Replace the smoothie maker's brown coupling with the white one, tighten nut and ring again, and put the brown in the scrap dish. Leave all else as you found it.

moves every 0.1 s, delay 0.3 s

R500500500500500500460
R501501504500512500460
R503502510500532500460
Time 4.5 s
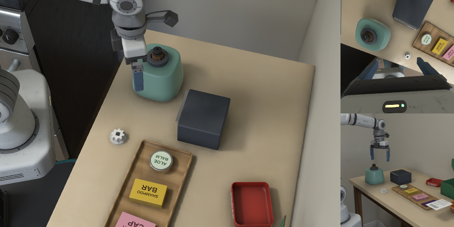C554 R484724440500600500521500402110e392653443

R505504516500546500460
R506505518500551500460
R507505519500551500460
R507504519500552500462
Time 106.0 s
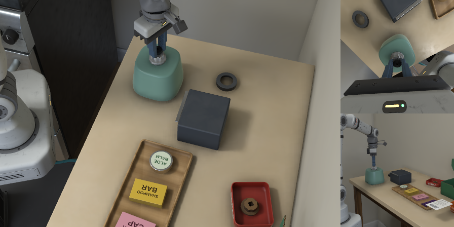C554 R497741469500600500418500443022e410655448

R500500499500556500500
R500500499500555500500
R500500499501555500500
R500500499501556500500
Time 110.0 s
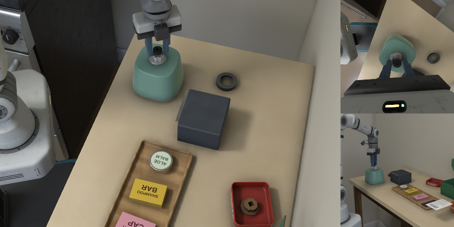C554 R497741469500600500587500550032e410655448

hold
hold
R500500500500500500468
hold
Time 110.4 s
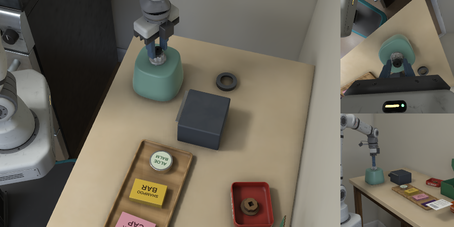C554 R497741469500600500570500572032e410655448

hold
hold
R500499500500509500500
R500500500500528500500
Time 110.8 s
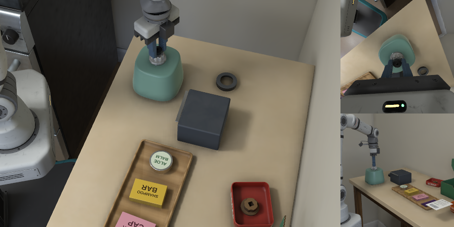C554 R497741468500600500570500572023e410655448

R500500500500546500500
R500500500500554500500
R500500500500556500500
R500500500500556500500
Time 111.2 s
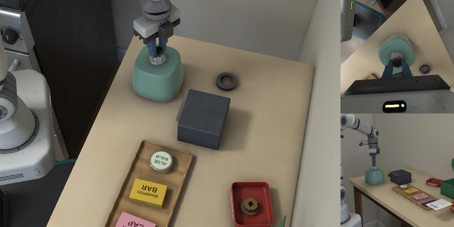C554 R497741468500600500585500553023e410655448

R500500500500556500500
R500500500500555500500
R500500500500555500500
R500500500500556500500
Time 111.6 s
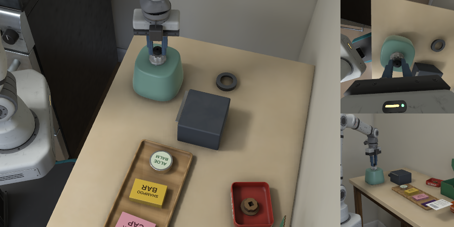C554 R497741468500600500598500479023e410655448

R500500500500556500500
R500500500500556500500
R500500500501556500500
R501500500501556500500
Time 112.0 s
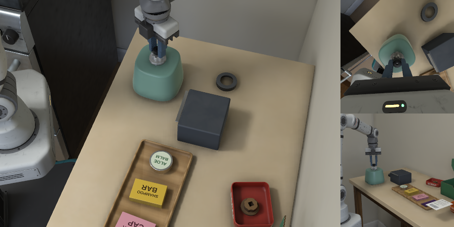C554 R497741468500600500555500416023e409655448

R501500500501556500500
R501500500501555500500
R500500500501555500500
R500500500501556500500
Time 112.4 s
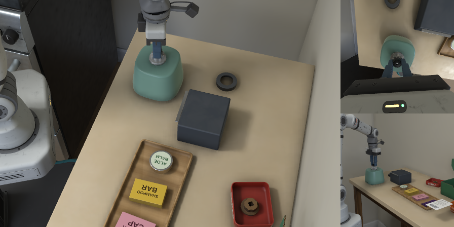C554 R497741469500600499481500402023e410655448

R500500500501556500500
R500500500501556500500
R500500500501556500500
R500500500500556500500
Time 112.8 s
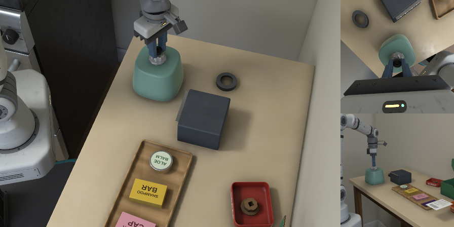C554 R497741469500600499418500443023e410655448

R500500499500556500500
R500500499500556500500
R500500499500556500500
R500500500500555500500
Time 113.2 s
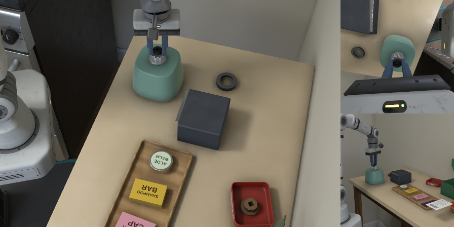C554 R497741469500600500401500517023e410655448

R500500500500547500500
R500500500500528500500
hold
hold
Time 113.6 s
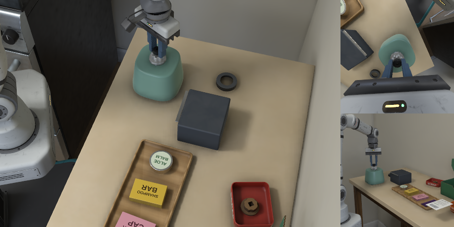C554 R497741469500600500440500580023e410655448

hold
R500499500500500500510
R500499500500500500509
hold
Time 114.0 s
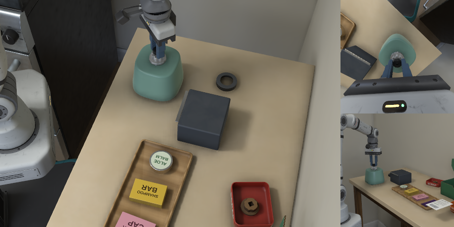C554 R497741469500600500454500589023e410655448

hold
R500500500500491500500
R500500500500470500500
R500500500500450500500
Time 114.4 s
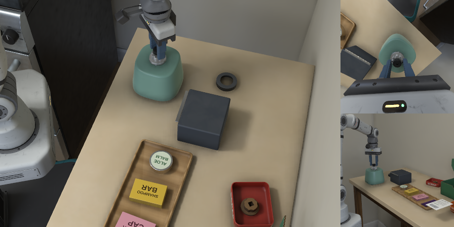C554 R497741469500600500454500589032e410655448

R500500500500441500500
R500500500500440500500
R500500500500440500500
R500500500500440500500
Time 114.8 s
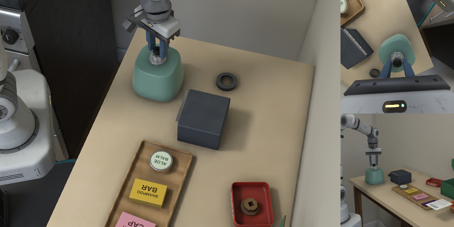C554 R497741469500600500413500550032e410655448

R500500500500439500500
R500500500500439500500
R500500500500440500500
R500500499500440500500
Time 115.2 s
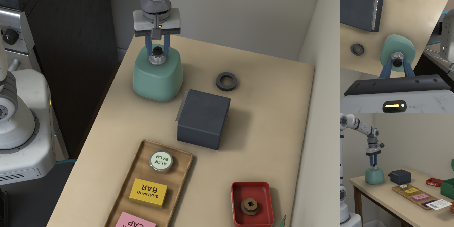C554 R497741469500600500405500469032e410655448

R500500499500440500500
R500500500500440500500
R500499501500440500500
R500499500500439500500
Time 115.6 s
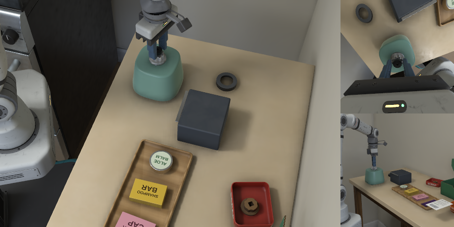C554 R497741468500600500459500409032e410655448

R499500500500439500500
R499500500500440500500
R500500500500440500500
R500500500500440499500
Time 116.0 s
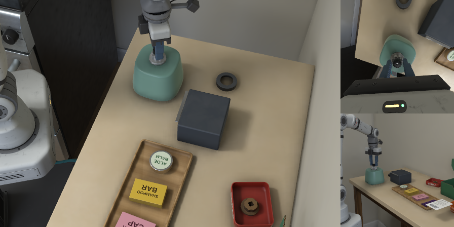C554 R497741468500600500541500409032e410655448

R500500500500439499500
R500499500500439500500
R500499500500440500500
R500500500500440500500
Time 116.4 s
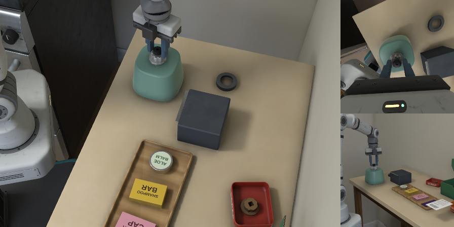C554 R497741469500600500595500469032e410655448

R499500500500440499500
R500500500500448500500
R500500500500470500500
R501500500500489500500
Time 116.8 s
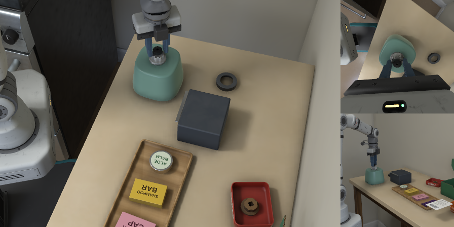C554 R497741469500600500587500550032e410655448

hold
hold
R500500500500500500468
hold
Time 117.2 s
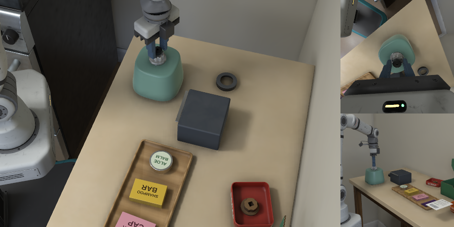C554 R497741469500600500570500572032e410655448

hold
hold
R500500500
hold
R500500500500502500500
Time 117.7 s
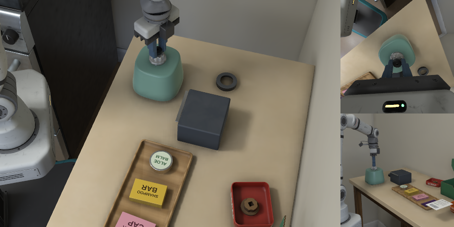C554 R497741468500600500570500572023e410655448

R500500500500518500500
R500500500500539500500
R500500500500552500500
R500500500500556500500
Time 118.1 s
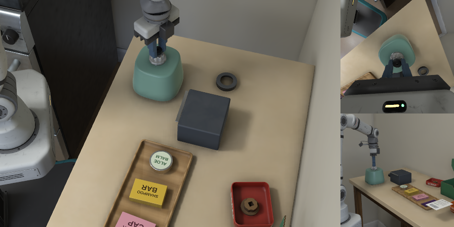C554 R497741468500600500575500566022e410655448

R500500500500556500500
R500500500500556500500
R500500500500556500500
R500500500500557500500
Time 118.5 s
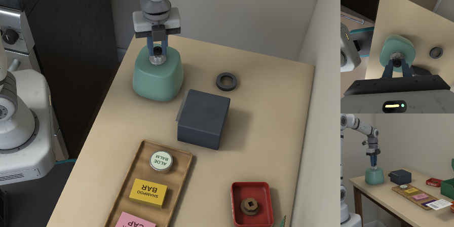C554 R497741468500600500600500497022e410655448

R500500500500557500500
R500500500500556500500
R500500500501556500500
R501500500501556500500
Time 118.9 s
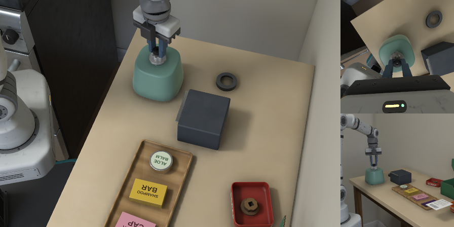C554 R497741468500600500569500427022e410655448

R501500500501557500500
R501500500501557500500
R501500500501556500500
R501500500501556500500
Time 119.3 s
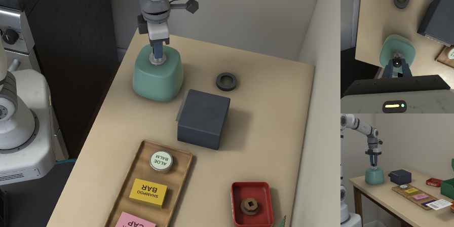C554 R497741469500600499498499400022e410655448

R501500500501556500500
R500500500501557500500
R500500500501557500500
R500500500501556500500
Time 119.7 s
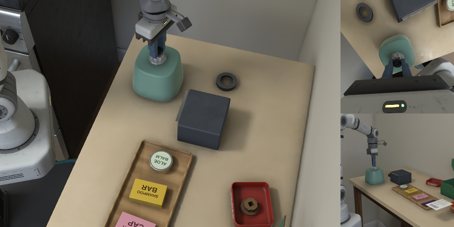C554 R497741469500600499428500430022e410655448

R500500499501552500500
R500500499500547500500
R500500499500539500500
R500500499500532500500
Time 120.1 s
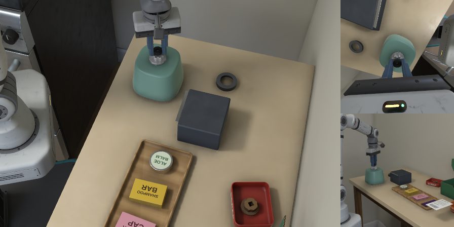C554 R497741469500600500400500500022e410655448

R500500499500524500500
R500500499500518500500
R500500500500510500500
hold
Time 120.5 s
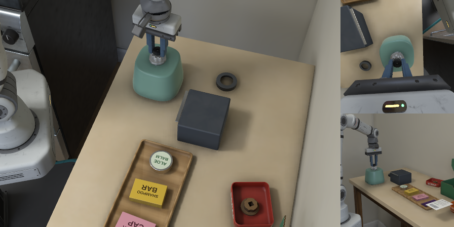C554 R497741469500600500410500544022e410655448

hold
R500500500500501500510
R500500500500501500509
hold
hold
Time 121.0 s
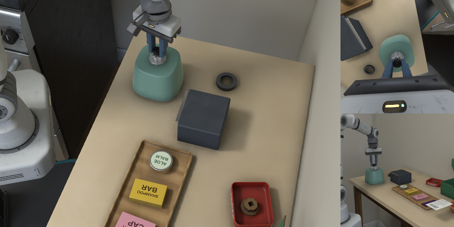C554 R497741469500600500414500551022e410655448

hold
hold
hold
hold
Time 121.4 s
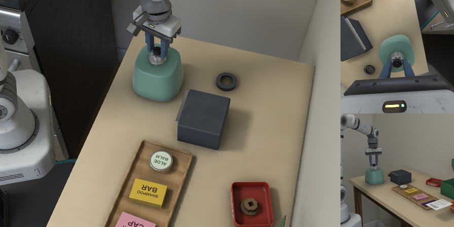C554 R497741469500600500415500552031e410655448

R500490500500494500540
R503480500500487500540
R514475499500474500540
R529478499500463500537
R545486500500457500500
R555495500500455499500
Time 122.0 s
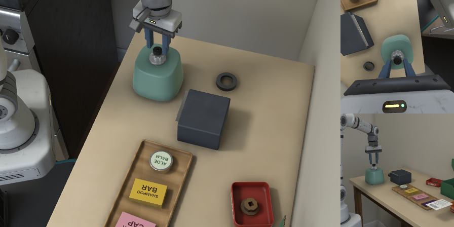C554 R498735468500600500407500536044e410655448

R559503499500455499500
R558509499500455500500
R555518499500456500500
R549529500500456499500
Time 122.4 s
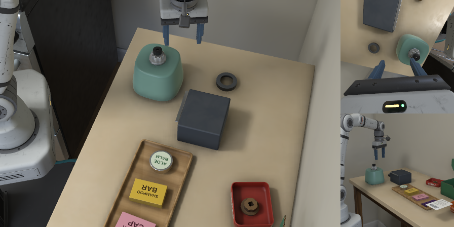C554 R519732468500600500403500476072e428660450

R540541500500455499500
R529549500500455499500
R519554500500455499500
R511552500500455499500
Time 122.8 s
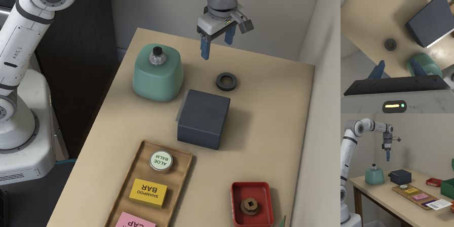C554 R539742468500600500435500424072e448671453

R505541500500455499500
R502528499500459499500
R500514499500473500500
hold
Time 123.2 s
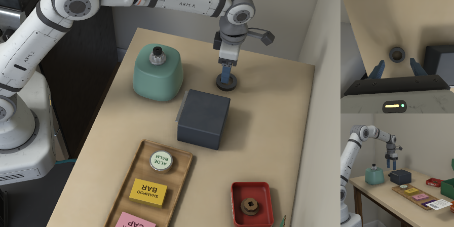C554 R544763468500600500492500400072e456677454

R500500500500498500500
hold
hold
hold
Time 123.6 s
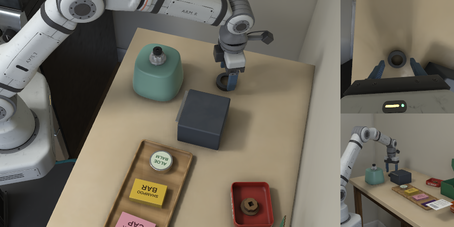C554 R545766468500600500516500401072e457678454

hold
R499506500
R499513501
R500516501
R500512500
R500506499
hold
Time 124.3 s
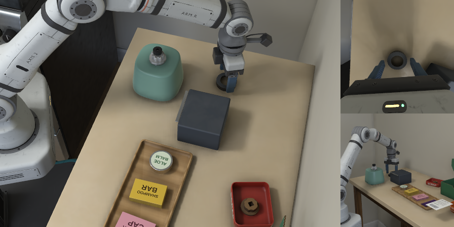C554 R544770468500600500516500401072e458679454

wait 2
R500499500500500500460
R500500500500500500460
R500500500500500500460
R499500500500500500460
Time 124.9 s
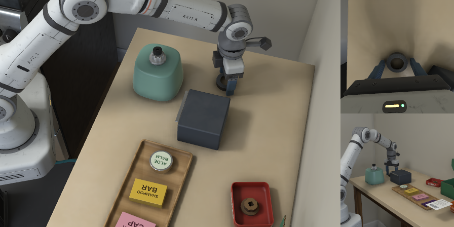C554 R544772468500600500516500401072e458680454

R499499500500500500490
R500499500500500500490
R500500500500500500490
hold
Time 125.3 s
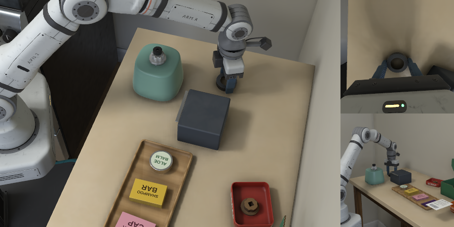C554 R544772468500600500516500401056e458680454

hold
hold
hold
hold
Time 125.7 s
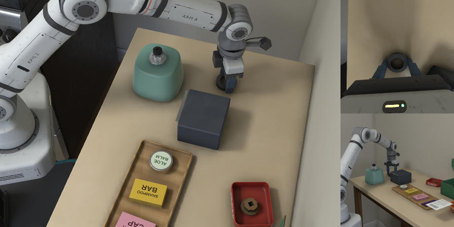C554 R544772468500600500516500401056e458680454

R500490500500492500500
R500478500500482500500
R498464500500468499500
R496457500500457499500
R493452500500451500500
R489452500499449500500
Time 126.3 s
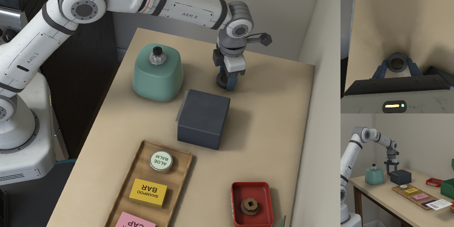C554 R544767468500600500532500405056e456678454

R483454500499449500500
R477457501500449500500
R470463501500449500500
R464470501500449500500
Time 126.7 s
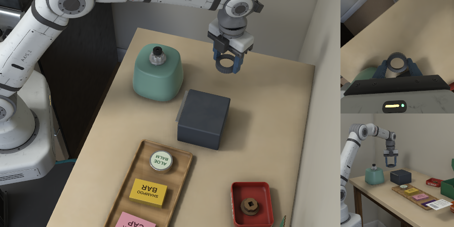C554 R541748468501600500584500446056e449672453

R457478500500450500500
R453486500500450501500
R452493500499449501500
R451498501499449500500
